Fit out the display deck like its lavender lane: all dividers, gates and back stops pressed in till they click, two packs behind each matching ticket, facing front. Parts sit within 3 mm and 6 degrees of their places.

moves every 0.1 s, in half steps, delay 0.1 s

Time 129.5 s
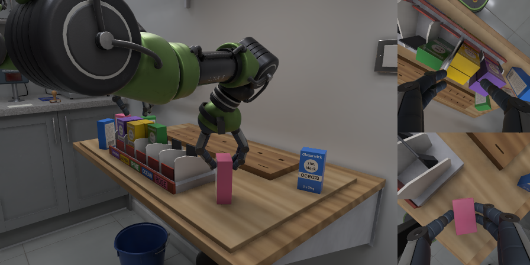C515 R513562410512595528599489498032t500476646i512524647m488524647e468501330 L450544478524594522407516534060t500539645i512461646m488461647e386499407

Rt500512496i500491497m500491497 L499480551490384443500
L499484551488386441500
R500496498m500491498 L499488551482386442500
R500490498 L499490553477386445500t500501501
R500476498 L501496556469386448500
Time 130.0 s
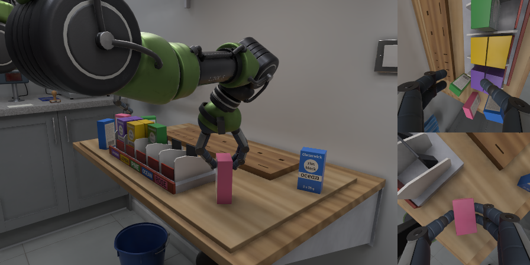C515 R513562410512595528599489498029t500477645i512523646m488523646e467501330 L451540490536583542432554450061t500539645i512461646m488461647e392500407

R498466500500498498500 L501500556461388451500
R496466501501478490500 L502506560454390456500
R492470501503454479500 L502508560445390463500
R488472504506428465500 L500510563438392470500
R485470508506410457500 L498508565430396477500
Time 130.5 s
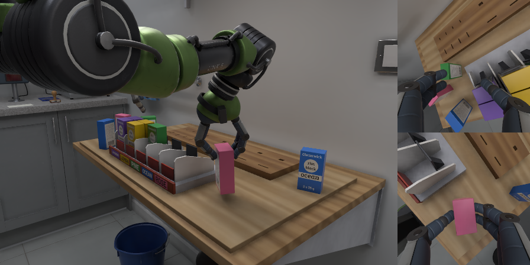C515 R513556411514594531597480515029t500477645i512523646m488523647e467501329 L451541504526587541517537409062t500540646i512461646m488461647e400501417

R479468513505398449500 L497508567423398484500
R478468515503392447500 L497508567420400488500
R476466515497390448500 L497508567419400495500
R476464517492390451500 L496510565419400500500
R474462519486390451500 L496512561420400506500
